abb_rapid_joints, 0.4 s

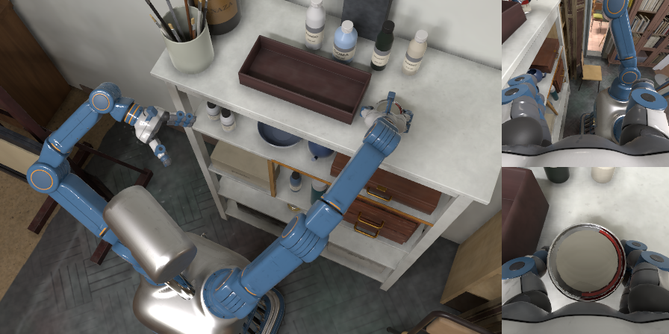R joints 14 24 7 49 -7 61 67, 629 -373 1557, 72 8 -69, 12 -99 0, 72, tips 0 -47 116, 15 46 117, -16 49 117. L joints -98 -41 -51 99 0 74 53, 303 118 1613, -1 -92 -40, -99 -5 14, 115, tips 0 72 116, 15 -71 117, -15 -71 117. Torso joints 408. Camera -136 -422 2871, 33 23 -92, 43 -90 -7
T_ROB_R: MoveAbsJ [13.7,23.8,7.1,48.5,-6.8,60.5,67.0], vmax, fine, tool0;
T_ROB_R: g_MoveTo 71.7;
T_ROB_R: Set_thumb [0.0,-47.0,115.7];
T_ROB_R: Set_index [15.1,45.9,117.4];
T_ROB_R: Set_middle [-16.0,48.5,117.5];
T_ROB_L: MoveAbsJ [-98.3,-41.4,-51.0,98.6,0.2,74.0,53.3], vmax, fine, tool0;
T_ROB_L: g_MoveTo 114.6;
T_ROB_L: Set_thumb [0.0,72.0,115.6];
T_ROB_L: Set_index [15.2,-70.7,117.3];
T_ROB_L: Set_middle [-15.2,-70.7,117.3];
Set_torso [408.3];

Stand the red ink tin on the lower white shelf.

T_ROB_R: MoveAbsJ [13.1,18.1,7.2,51.2,-6.4,64.5,67.0], vmax, fine, tool0;
T_ROB_R: g_MoveTo 57.1;
T_ROB_R: Set_thumb [0.0,-24.5,110.8];
T_ROB_R: Set_index [15.5,27.9,114.5];
T_ROB_R: Set_middle [-15.1,28.1,114.5];
T_ROB_L: MoveAbsJ [-98.1,-41.5,-50.8,98.7,0.2,74.0,53.4], vmax, fine, tool0;
